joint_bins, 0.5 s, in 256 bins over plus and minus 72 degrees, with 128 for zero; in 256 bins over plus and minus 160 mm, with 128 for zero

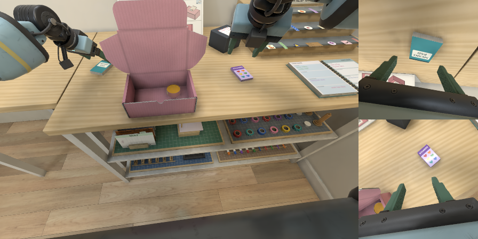R joints 152 42 -102 104 -100 86 -100, 607 -238 958, 48 -16 -86, -33 -94 -1, 60. L joints 122 27 -76 47 -98 60 -6, 808 263 854, 55 -23 -81, 39 92 0, 92. Torso joints 270. Base. Camera 228 -8 1161, 59 -7 -80, -11 -99 0

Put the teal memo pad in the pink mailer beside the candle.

128 128 128 128 128 128 128 139 123 125 128 121 128 122 124 214 128 128 128 128
